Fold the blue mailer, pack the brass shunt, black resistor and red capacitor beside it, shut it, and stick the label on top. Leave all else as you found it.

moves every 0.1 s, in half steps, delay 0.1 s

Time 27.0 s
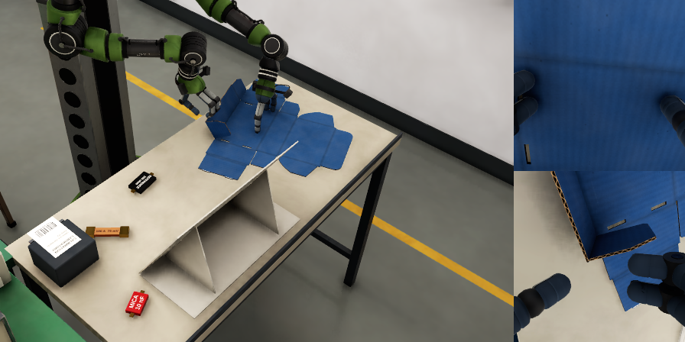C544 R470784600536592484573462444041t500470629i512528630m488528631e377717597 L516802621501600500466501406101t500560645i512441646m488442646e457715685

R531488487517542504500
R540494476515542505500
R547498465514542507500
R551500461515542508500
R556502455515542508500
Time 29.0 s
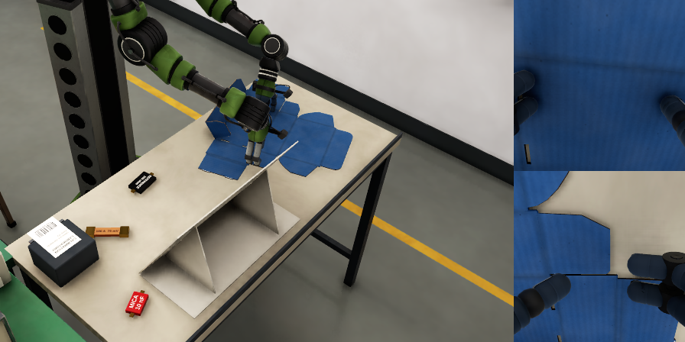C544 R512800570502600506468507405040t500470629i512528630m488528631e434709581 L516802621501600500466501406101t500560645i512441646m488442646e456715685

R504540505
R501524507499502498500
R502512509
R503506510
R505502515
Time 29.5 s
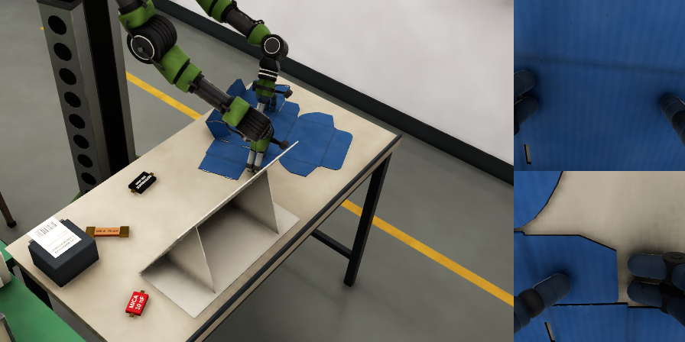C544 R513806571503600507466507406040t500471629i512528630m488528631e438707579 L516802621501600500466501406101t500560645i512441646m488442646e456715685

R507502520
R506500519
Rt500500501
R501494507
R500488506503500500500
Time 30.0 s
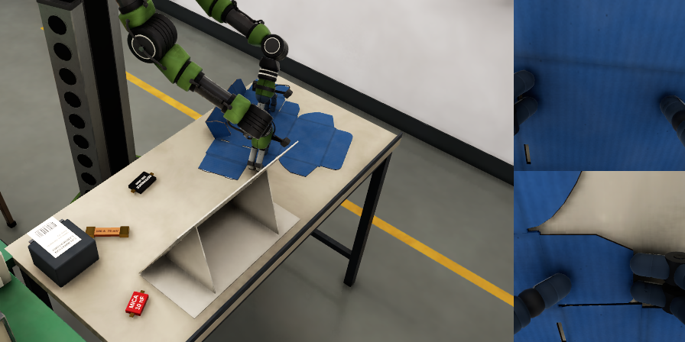C544 R514806573503600506466507406042t500471630i512530631m488530631e438708581 L516802621501600500466501406101t500559645i512441646m488441646e456715685

R501478507506500498500i500497500m500497499
R504470507509500498500i500496499
R503466510509500498500m500496499
R505464515509500498500i500495499m500495499
R506466519509500498500i500494498m500494498
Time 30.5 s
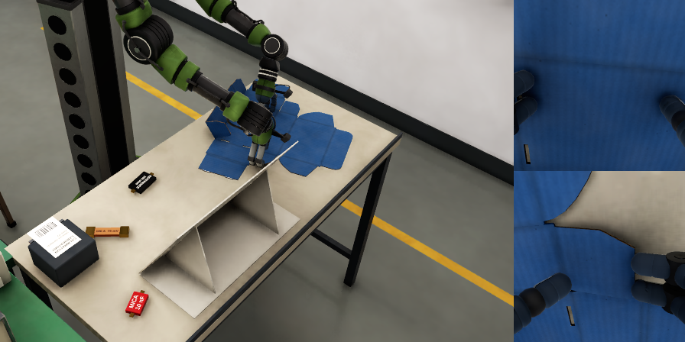C544 R515800575504599511466512407043t500471630i512531631m488531631e434709581 L516802621501600500466500406101t500559645i512440646m488441646e456715685

R507468523510498497500
R508470528510498497500
R509474529510500497500i500494499m500494499
R510478533510500497500i500494499m500494499
R512484535510500497500
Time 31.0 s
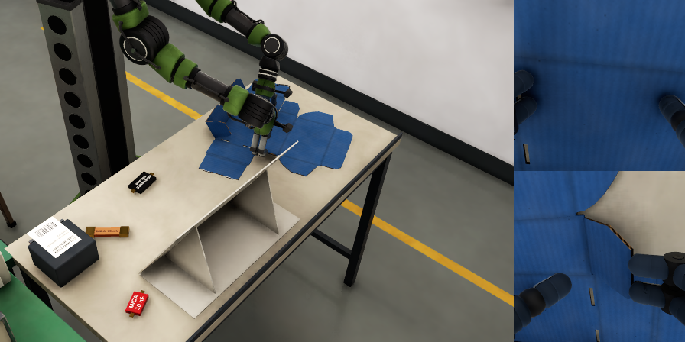C544 R516792579507598518466519408040t500471630i512527629m488528629e432711583 L516802621501600500467500406101t500559645i512440646m488441646e456715685

R513490539510500497500
R514496544511500498500i500498501
R515504548512500495500i500500502m500500502
R517510551513500491500i500502504m500502504
R516520549514502488500i500505504m500504504
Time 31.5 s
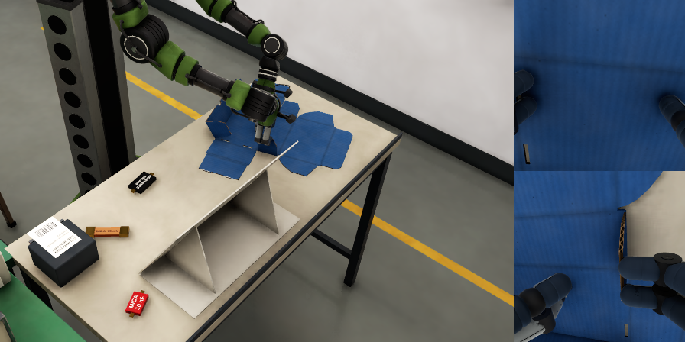C544 R520790589510596525467527409033t500471630i512521627m488521627e432711585 L516802621501600500467500406101t500559645i512440646m488441646e456715685

R514528544512502487500i500507505m500507505
R513532536508504485500i500506503m500507504
R513530534502504487500i500503500
R510534533498504489500m500503501
R509538532498504491500m500502500
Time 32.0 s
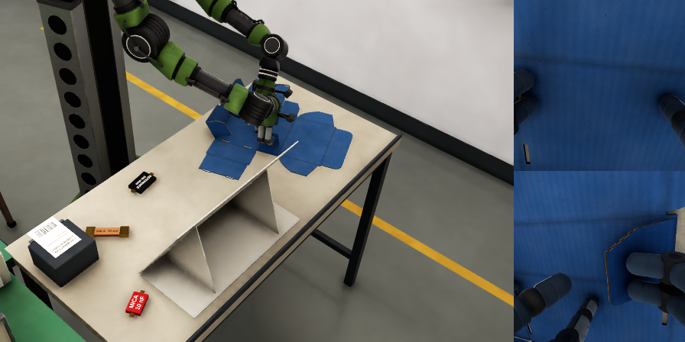C544 R523797597520594529468534412041t500471630i512528631m488529633e433711587 L516802621501600500467500406101t500559645i512440646m488441646e456715685

R505534522499502493500m500501499
R503522513m500500499
R498494491501498502500m500499499
R490460467502496509500
R479448439499496517500
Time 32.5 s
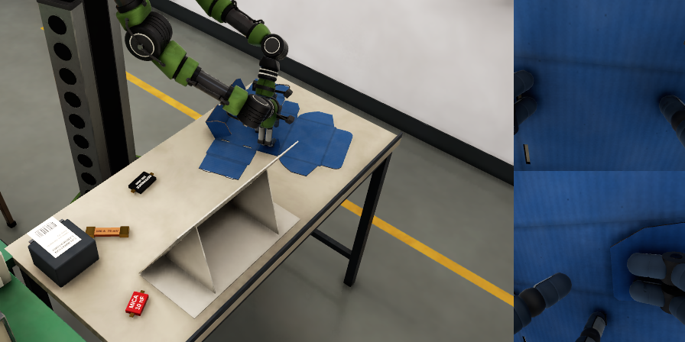C544 R523798598521593529468534412041t500471630i512528631m488529631e434710586 L516802621501600500467500406101t500559645i512440646m488441646e456715685

R470462420490496522500m500499500
R472468421487496522500
R480452443489496515500
R490448469492498507500
R495464488
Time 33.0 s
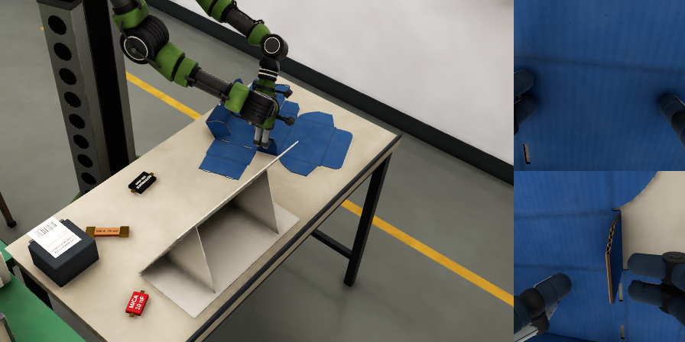C544 R518788584509597523467525409041t500471630i512528631m488528631e431711584 L516802621501600500467500406101t500559645i512440646m488441646e456715685

hold
hold
R501500502
hold
R494502490498500501500
R480504470
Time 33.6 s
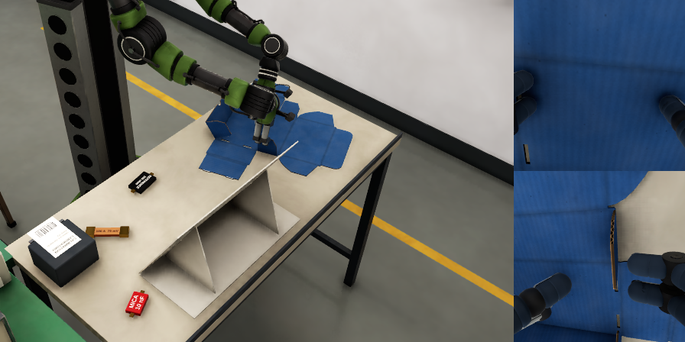C544 R518786583508597522467524409041t500471630i512528631m488528631e430712584 L516802621501600500467500406101t500559645i512440646m488441646e456715685

R461508452496500501500
R440514446494500502500
R425520446490500503500
R413526445488500505500
R408528445487500506500
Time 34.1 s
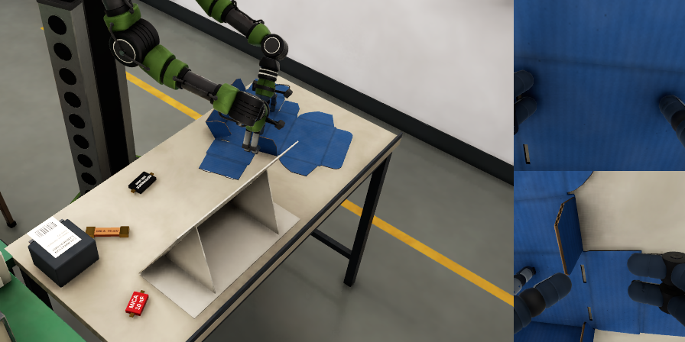C544 R506789573507598518467519408041t500471630i512528631m488528631e421715584 L516802621501600500467500406101t500559645i512440646m488441646e456715685

R405528445487498506500
R410528448487500506500
R420530456488500505500
R439536468490500503500
R462546483
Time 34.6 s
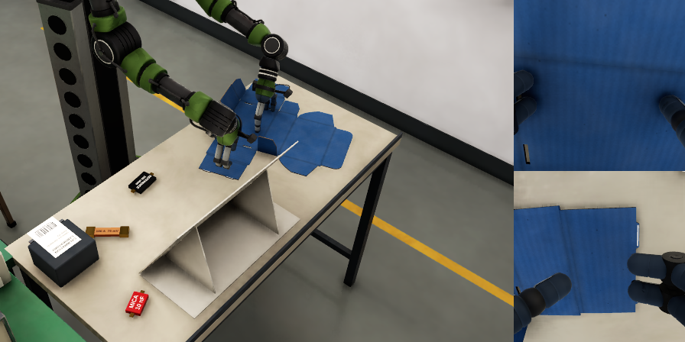C544 R487795561503600509466509406041t500471630i512528631m488528631e410717587 L516802621501600500467500406101t500559645i512440646m488441646e456715685

R482552494
R496548501
R501536504
R501524507
R502512509
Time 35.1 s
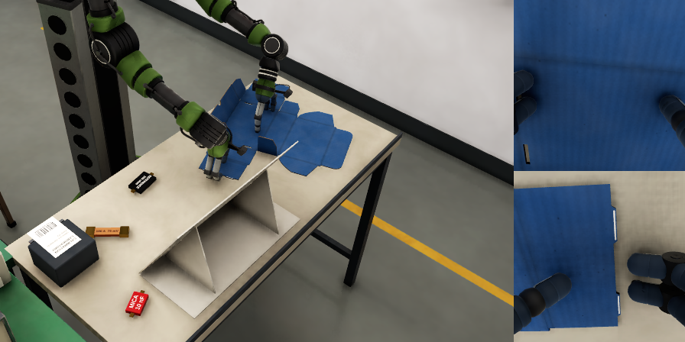C544 R483805560503600507467507406040t500471630i512528631m488528631e412717586 L516802621501600500467500406101t500559645i512440646m488441646e456715685

R505506512
R506502516
R507502520
R506502519t500499500
R505500512m500499500
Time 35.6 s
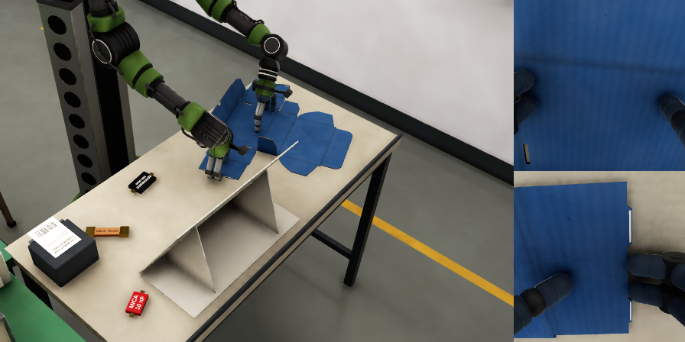C544 R484806563503600507467507406041t500471630i512529631m488529631e411717587 L516802621501600500467500406101t500559645i512440646m488441646e456715685

R502496509i500498499m500498499 L491526508
R502488506503500500500i500496499m500496499
R501480507504500499500
R502472509509500498500i500495499m500495499
R503466513509500498500i500494498m500494498
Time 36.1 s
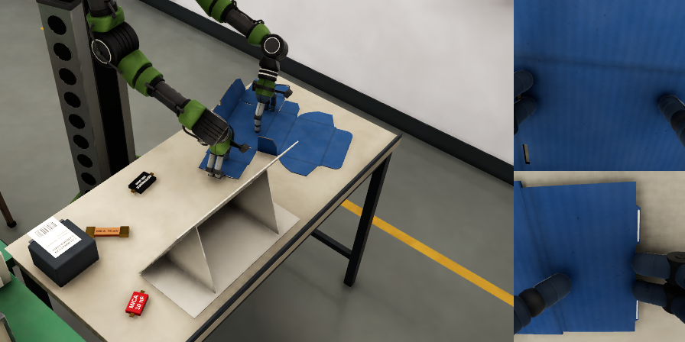C544 R485804564503600508466508406044t500471630i512531631m488531631e410717587 L516802621501600500467500406101t500558645i512440646m488440646e456715685

R506464516510500497500m500493498
R507466520510498497500i500493498
R508468525510498497500i500492498m500492498
R511470528510500497500m500491497
R512474532510500497500i500491497
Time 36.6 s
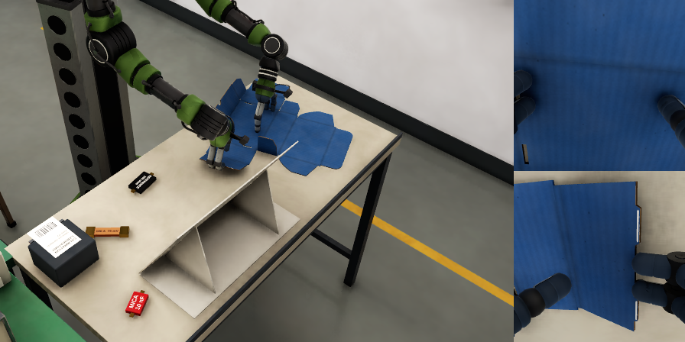C544 R485796567505599514467515407043t500471630i512531631m488531631e408718589 L516802621501600500467500406101t500558645i512439646m488440646e456715685

R513478536510500497500i500491498m500491498
R514484538511498498500i500492499
R515492542511498498500m500493500
R515500545513500497500m500496501
R513504539510500497500i500499502m500499502
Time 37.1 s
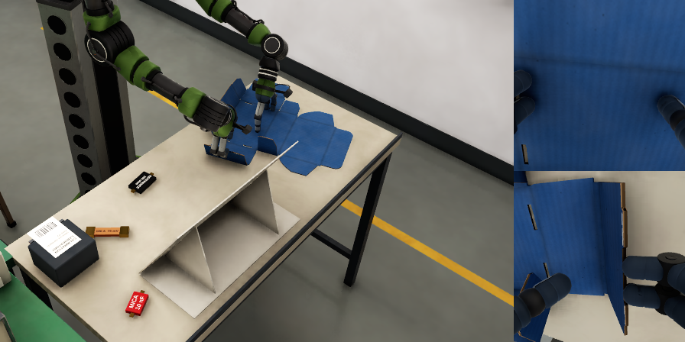C544 R488790574507598521467522408034t500471630i512522627m488522627e408718590 L516802621501600500467500406101t500558645i512439646m488440645e456715685

R508506525i500503504m500503504
R505508512504500499500i500506505m500506505
Ri500508505m500508505
Ri500509505m500509505
Ri500510506m500510506
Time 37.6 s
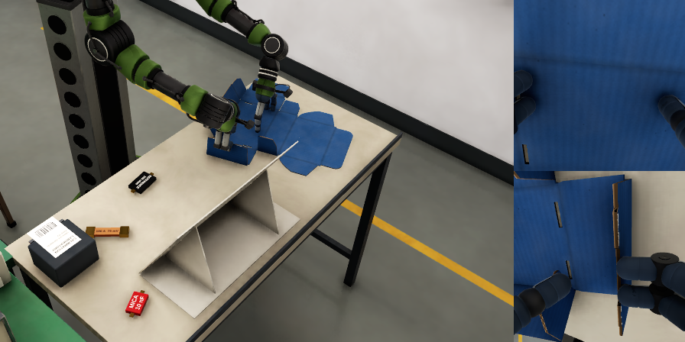C544 R489790578509597524468525409033t500471630i512521628m488521627e407718590 L516802621501600500467500406101t500558645i512439646m488440645e457715685

Ri500511506m500511506
Ri500512506m500512506
Ri500512506m500512506
R501518504504500499500t500505500i500500504m500500504
R506526519509500498500i500497502m500497502
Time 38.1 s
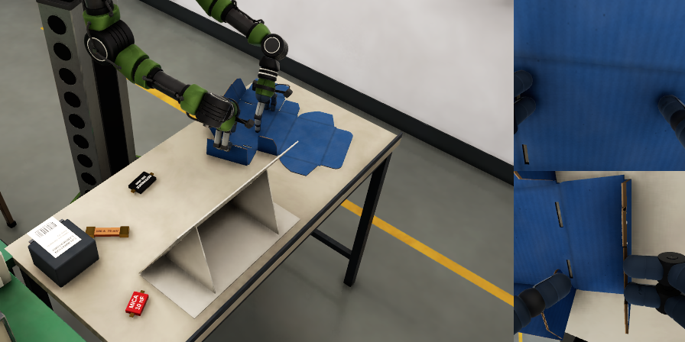C544 R489789578509597523468525409038t500471630i512526629m488526629e407718590 L516802621501600500467500406101t500558645i512439646m488440645e457715685

R508534525513500497500t500505500i500496502m500497502
R502538509t500505500i500498503m500498503
R494532487t500505500i500503503m500498503
R491518471t500505500m500495500
R488512468t500505500i500501500m500501500
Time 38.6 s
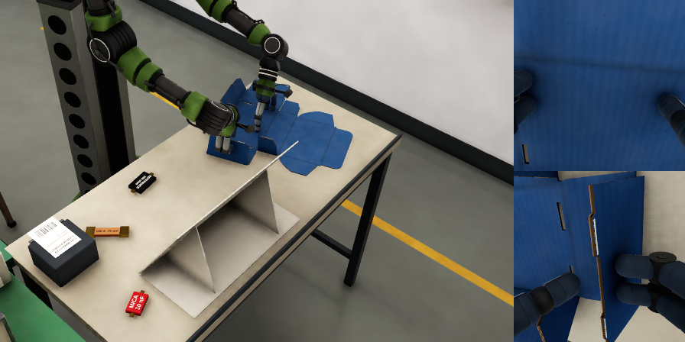C544 R490795579510595529468531410023t500479629i512520631m488518631e409718589 L516802621501600500467500406101t500558645i512439646m488440645e456715685

R489508472t500505500m500502500
R492506475t500505500
R493506480t500505500
R494506481t500505500
R494506484t500505500
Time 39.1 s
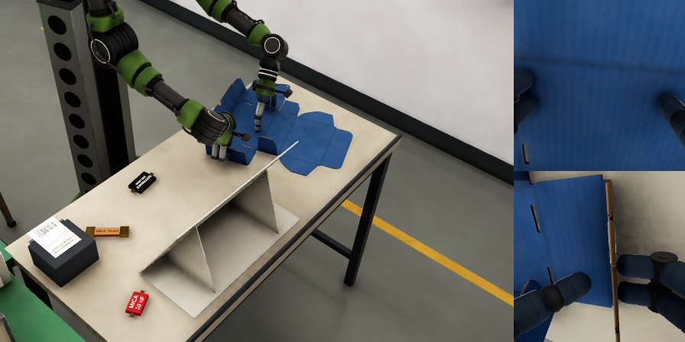C544 R488796573511595529468531411016t500487629i512521631m488520631e411717587 L516802621501600500467500406101t500558645i512439646m488440645e456715685

R495504488t500505500
R497504490t500505500
R499500493498500501500t500501499i500498499m500499499
R502488499494500502500t500504497i500494498m500494498
R504474507490500503500t500509493i500490496m500490496
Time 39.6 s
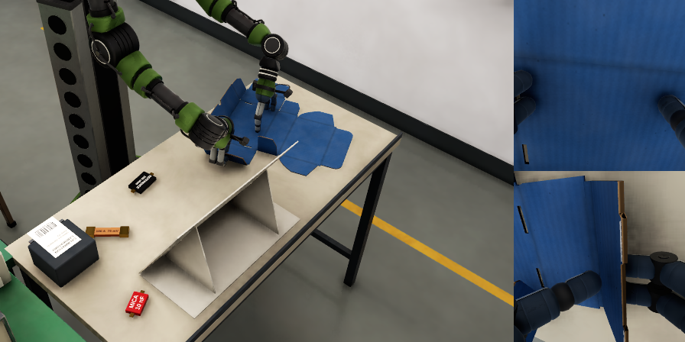C544 R487797570510595529468531410010t500493629i512520630m488519630e411717586 L516802621501600500467500406101t500558645i512439646m488440645e456715685

R507456523481500506500t500513489i500488494m500487494
R512446535475500508500t500510493i500491496
R516438549471500509500t500509495i500491497m500491497
R521442558469500510500m500491497
R525450568469500510500t500509494
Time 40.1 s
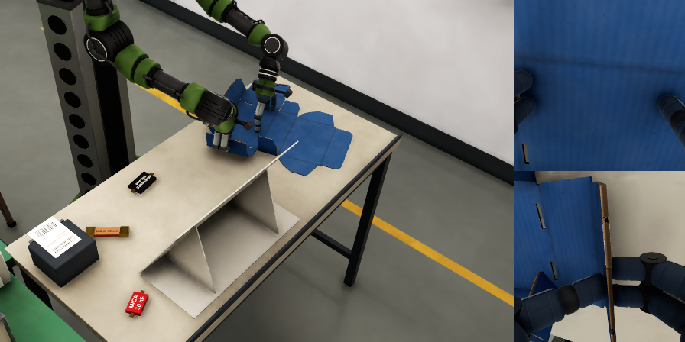C544 R489787576505599512467513407000t500498626i512513629m488513629e405718593 L516802621501600500466500406101t500558645i512439646m488440645e456715685

R527462577469500510500t500510492i500490495m500489495
R529478583471500512500t500511492
R528492579475500511500
R524502564
R514506544496500501500
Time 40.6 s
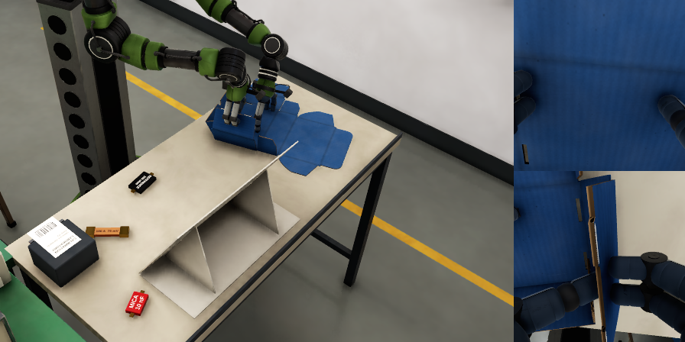C544 R494780592496599489467488406000t500497628i512515629m488514629e407718596 L516802621501600500466500406101t500558645i512439646m488440645e456715685

R507508523
R498510494506500498500t500513489i500489495
R481512448517500496500
R466518405528500492500 L492522507
R459532385535500488500 L494516505
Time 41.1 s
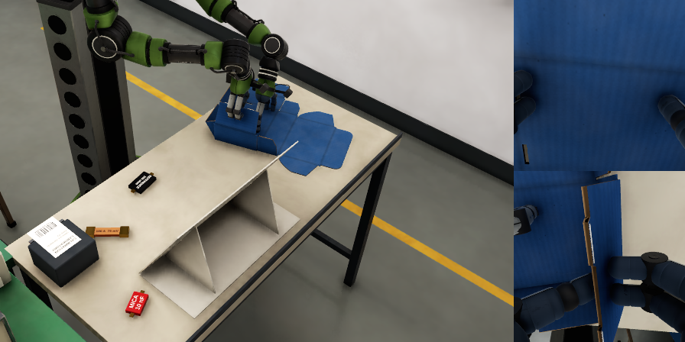C544 R494780591497600492466491406000t500497628i512514629m488514629e405719595 L516802621501600500466500406101t500558645i512439646m488440645e456715685

R462538395535500488500 L495510504
R477530433523500490500
R488514468
L495510507
hold
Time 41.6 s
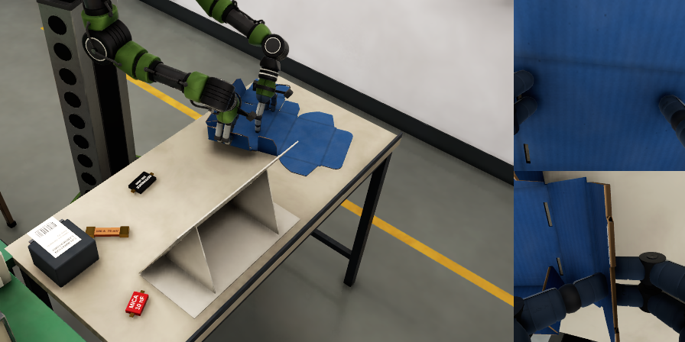C544 R489785576504599510467511406000t500499625i512513629m488513629e405719593 L516802621500600500467500406101t500559645i512440646m488441646e456715685

hold
hold
Rt500510493
Rt500507495i500493497m500493496
Rt500502499i500498499m500498499
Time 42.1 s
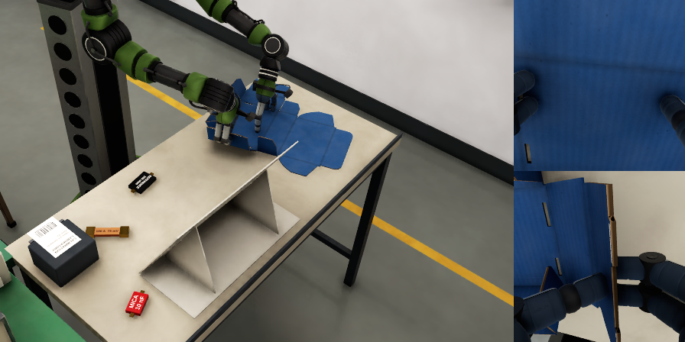C544 R489785575504599510467510406000t500499625i512513629m488513629e405719593 L516802621501600500466501406101t500560645i512441646m488442646e456715685

Rt500499500i500501500m500501500
Rt500498500i500502500m500502500
Rt500497500i500503500m500503500
Rt500495500i500504500m500504500
Rt500480502i500513500m500512500
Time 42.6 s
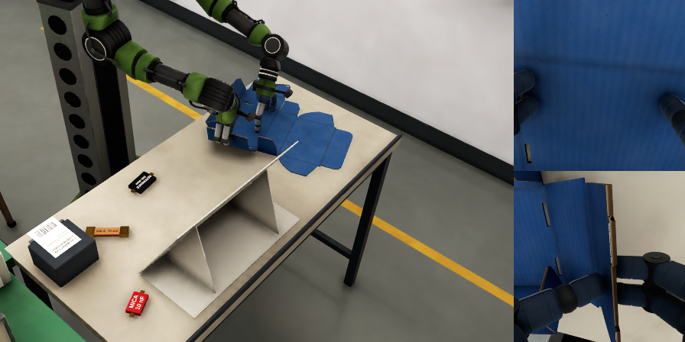C544 R489785575504599510467510406005t500495626i512517630m488517630e405719593 L516802621501600500466501406101t500560645i512441646m488442646e456715685

Rt500478503i500520508m500520507
Rt500469514i500525516m500524516
Rt500476517m500523515
Ri500508507m500512508
Rt500491506i500502503m500502503
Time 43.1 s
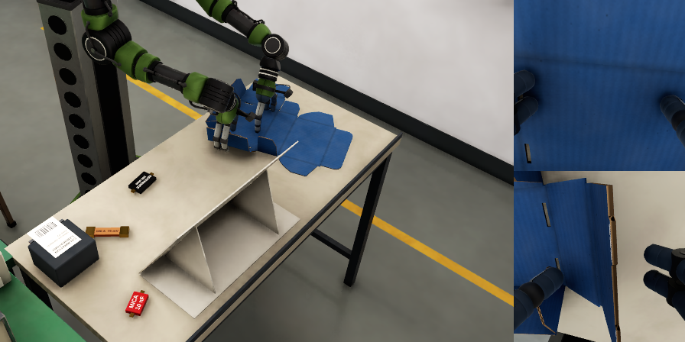C544 R489785575504599510467510406071t500458644i512545645m488547646e405719593 L516802621501600500466501406101t500560645i512441646m488442646e456715685

Rm500498500
Rm500498500
R498496501 L495508504
R499486498 L497504505
R499470498 L498494504
R497448497 L498478504
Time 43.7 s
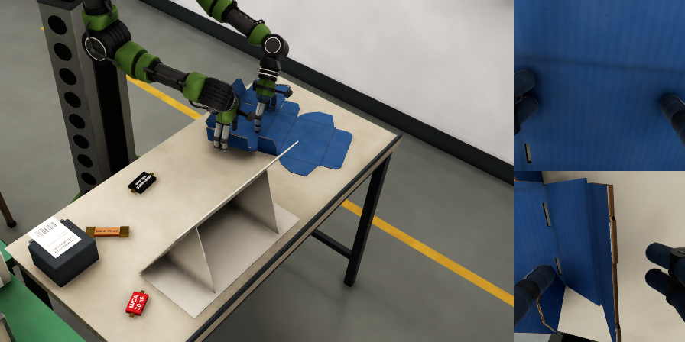C544 R489784575504599510467510406075t500454646i512545647m488546646e404719593 L516802622500600501466501406101t500560645i512441646m488442646e456715685

R496438498 L500466503
R497452500 L498470501i500499500
L498484501i500499500m500499500
hold
hold
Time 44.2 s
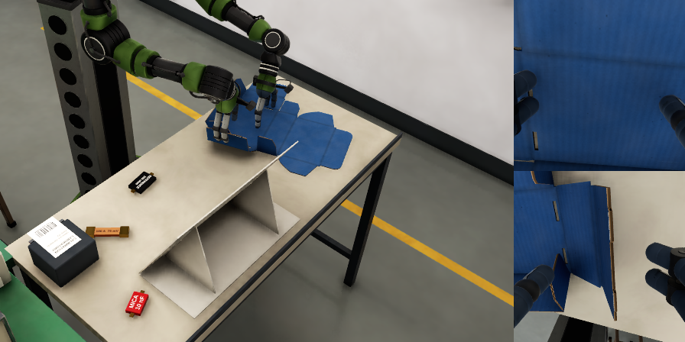C544 R488775575504599510467510406075t500454646i512545647m488546646e404719593 L516797622500600501466501406100t500559646i512442647m488442646e455716686

hold
R500482516497500500500 L504496507t500496500i500504500m500506500
R503466534496500498500 L508490512t500489500i500511500m500513500
R511466562490500495500 L512488516t500489500i500511500m500513500
R521478585489500494500 L516488518497500500500t500489497i500511498m500512495
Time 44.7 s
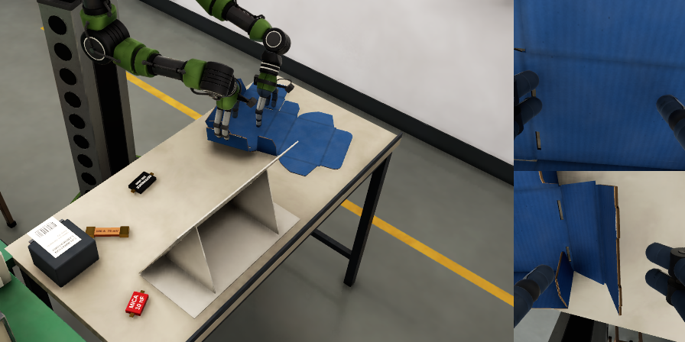C544 R489771578504600508467509406075t500454646i512545647m488546646e402719594 L517796623500600501466501406085t500552646i512449647m488450646e455716686

R532494604489500494500 L521492524t500489491i500511492m500512488
R541504615490500495500 L528494529496500501500t500487485i500512487m500513485
R547512618490500495500 L532498534t500488487i500512486m500511489
R548516620492500494500 L534500537t500495493i500509491m500504495
R548518620492500494500 L534500537498500501500t500496497i500504496m500503499
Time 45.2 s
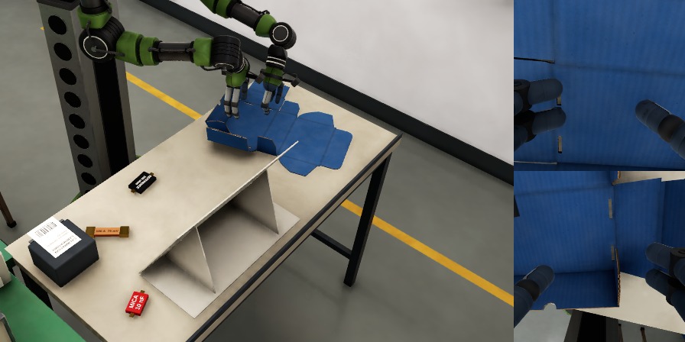C544 R498771601508600499467502406075t500454646i512545647m488545646e402719596 L523795629500600499466499406047t500533631i512468633m488470631e457715688

R548520620493500495500 L535500538496500501500t500500499i500499499
R545526614492500494500 L533500538t500496498i500501499m500505499
R535532602493500492500 L533502538t500497500i500502500m500501500
R513542560492500491500 L533502535498500501500t500495498i500504499m500503499
R484550512495500491500 L533502535t500500501i500501500m500499500
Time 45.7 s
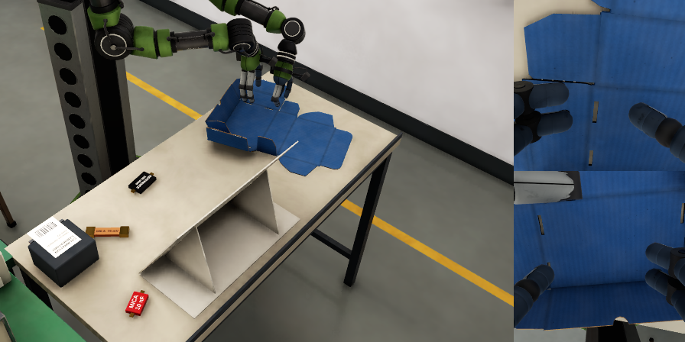C544 R508777626512599492467497406075t500454646i512545647m488545646e409718599 L531796637499600496466496406040t500529629i512471630m488473630e462714689

R458554457496500493500 L529502531497500500500
R443552425499500493500 L525504526497500500500t500501501
R444550419499500493500 L522506523
R453550430 L520510523498500501500
R465548451 L517514517
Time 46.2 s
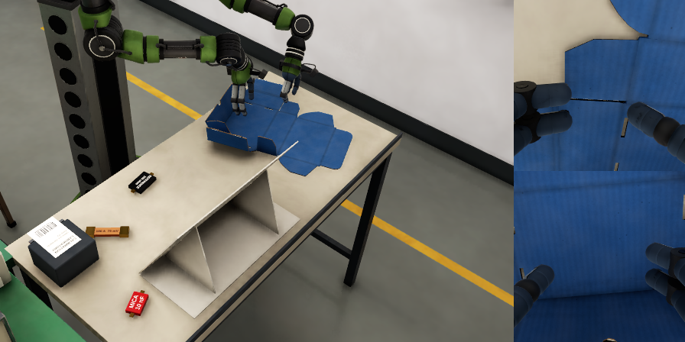C544 R499788615517598490466497406075t500454646i512545647m488545646e397719597 L537797643498600494466494406040t500529630i512472630m488473630e468712689

R477544467499500498500 L510518512
R486544481 L505522506
R490544488 L503524503
R492540494 L500530500
R493534498 L499530498
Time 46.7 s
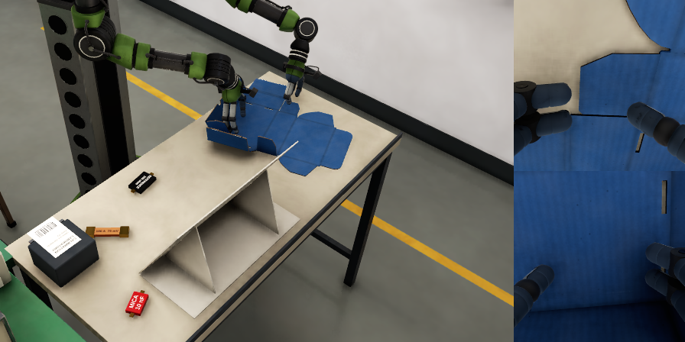C544 R495799609518598490466496406075t500454646i512545647m488545646e396719597 L540802645498600494466493406040t500529630i512472630m488473630e473710688

R493530501 L499524496
R491526502 L495516494
R489526502t500499500 L495508491
L494504487
L494502481
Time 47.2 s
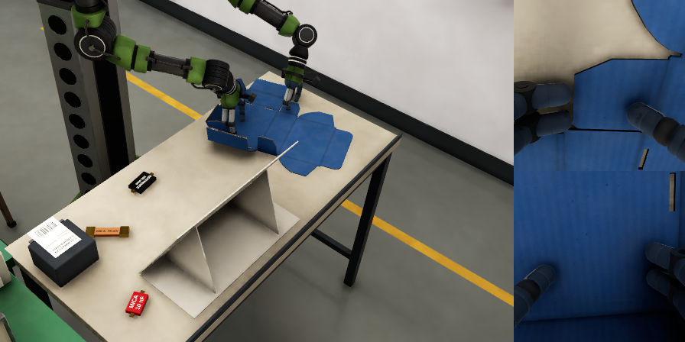C544 R495801609520598490466497406074t500455645i512545647m488547646e396719597 L539806644498600494466493406039t500528629i512472630m488473630e475709687

Rt500497501 L493502480
Rm500498502 L494500484t500502501i500501501
Rm500497502 L494498490498500501500t500501500
Rt500495501m500496502 L495492494496500501500t500498499i500502499m500503499
Rt500494502 L495484494494500502500t500495499i500504499m500504499
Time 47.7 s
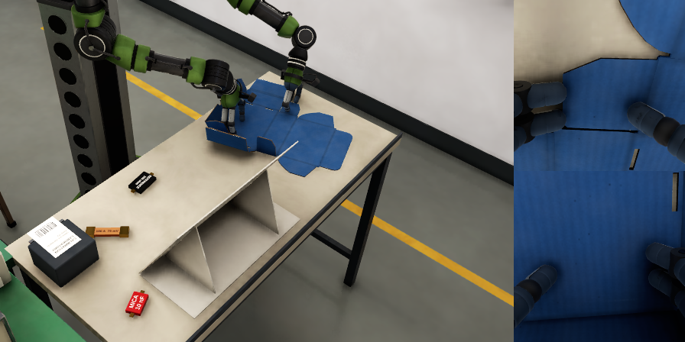C544 R495801609519598490466497406073t500456645i512545647m488548646e396719597 L539806642498600494466493406044t500529629i512468631m488468631e475709686

Rm500495502 L496474493494500502500t500495498i500505498m500505498
Rt500493502 L494468490493500504500i500506498m500506498
Rt500493501m500494502 L493466485493500504500t500498499
Rt500492501 L490466482491500505500t500505502i500505500m500506500
Rt500492500 L490468479491500505500t500505502i500506499m500507499
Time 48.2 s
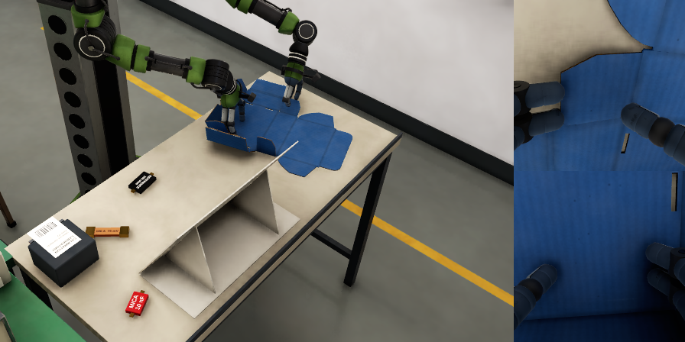C544 R494801609519598490465498406073t500456646i512545647m488547647e396719597 L538800640496599489466488407040t500524628i512467631m488467631e472710688

Rt500491500m500494501 L489470475490500503500i500507499m500508499
L486472472490500503500i500509498m500509498
Rt500490500m500494501 L484476469490500503500i500509498m500510498
Rm500494501 L483482468491498505500i500508498m500509499
Rt500490500m500494501 L483488465490498506500i500507499m500508500
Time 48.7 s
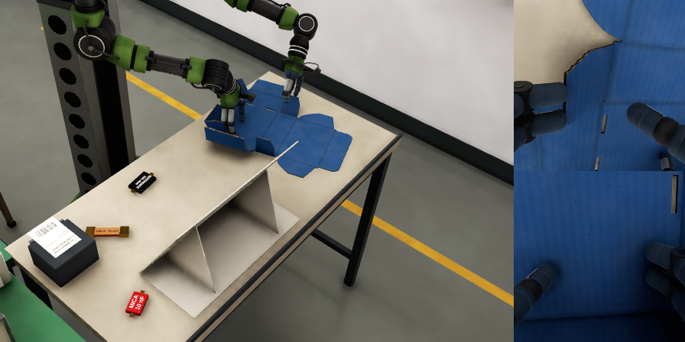C544 R494801609519598490465497406073t500455646i512545647m488546647e396719597 L537792635495598483466482408040t500529629i512472629m488472629e469712688

Rt500489500 L483496462490500506500i500504501
L482502458488500505500i500501502m500502502
Rt500489499 L481510453484500503500i500497503m500499503
L479516452483498502500i500495504m500496504
L482524455482498497500i500492504m500494505
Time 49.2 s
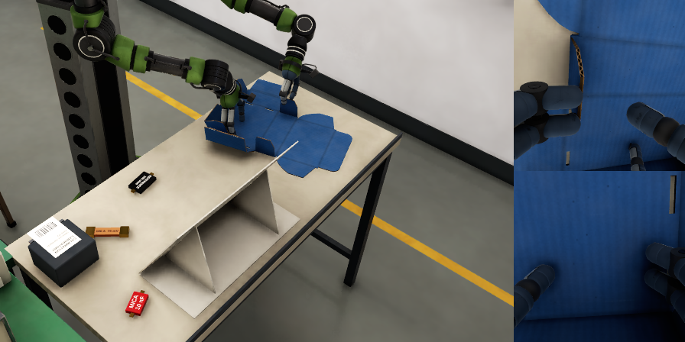C544 R494801609519598490465497406075t500452645i512545647m488543646e396719597 L533790626492596474467473409032t500529629i512479629m488481627e469711686

Rt500493500m500498502 L486526462482496494500i500495501m500492504
R491526502t500494500m500499502 L487528466488496492500m500494502
Rm500500502 L487532466492496491500
Rt500495501m500501502 L487536469495496491500m500497500
Rt500496501m500502502 L491538474496496493500
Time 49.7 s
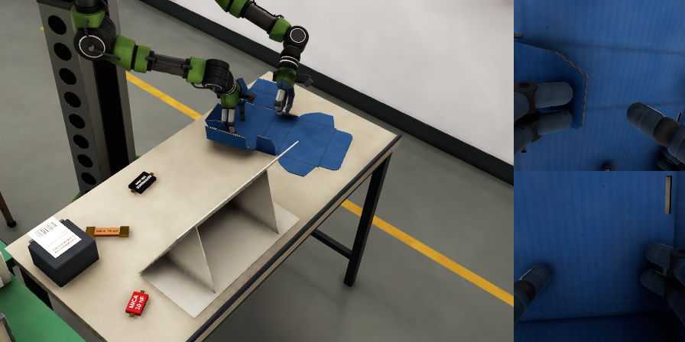C544 R494801609519598490466497406076t500450645i512545647m488542646e396719597 L530797617497594465468466412040t500529629i512472631m488471632e468712685

Rm500503502 L494528484m500499499
Rt500497501m500503502
Rm500504502 L502504499499500498500m500500499
hold
Rt500497501m500505502 Lm500501499
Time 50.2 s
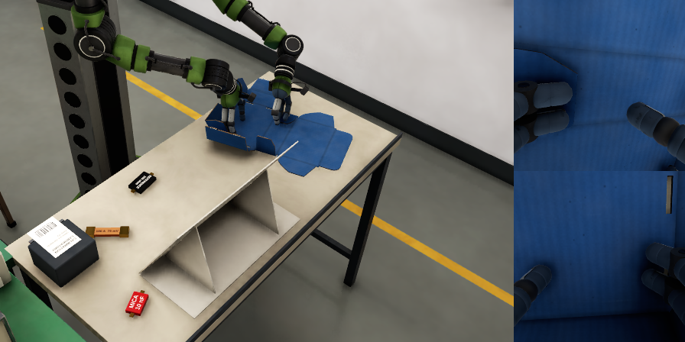C544 R494801609519598490466497406075t500452646i512545647m488543647e396719597 L529801615500593464468466412040t500529629i512472631m488470631e468711684

Rt500497500 Lm500501500
Rt500498500m500505501
Rt500501500i500498500m500501501 L500500503503500500500t500496500i500505499m500504500
Rt500506500i500495500m500497500 L503498516510504499500t500495500m500505500
Rt500508500i500494500m500496500 L506494532518508500500t500495500i500505500m500505500
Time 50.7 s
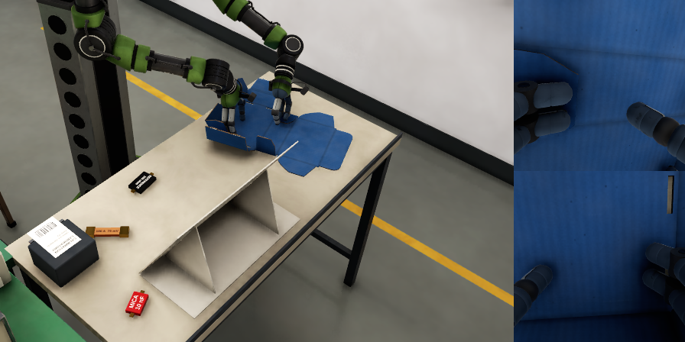C544 R495801609519598490466497406075t500452645i512544647m488544646e396719597 L529801615500594465468467411036t500527629i512475631m488473630e468711684

Rt500506500i500497500m500497500 L512480542517508504500t500495500i500505500m500505500
Rt500504501i500501500m500498501 L518470548513508510500t500495500i500505500m500504500
Rm500498501 L520472551509506513500t500495500i500505500m500504500
Rt500503500i500503499m500499501 L520480551506504513500t500495500i500505500m500504500
L518494548t500495500i500505500m500504500
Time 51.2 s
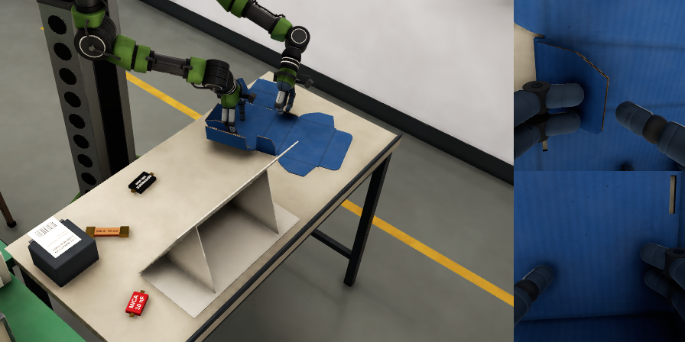C544 R495801610519598491466498406073t500453645i512542647m488545645e396719597 L532796625493596475464474410021t500519629i512482630m488480630e471711686

Rt500502500i500502500m500500501 L517502541t500495500i500505500m500504500
Rt500502501 L513504534t500495500i500505500m500504500
L509504526t500495500i500505500m500504500
L507504520t500495500i500505500m500504500
L506504516t500495500i500505500m500504500
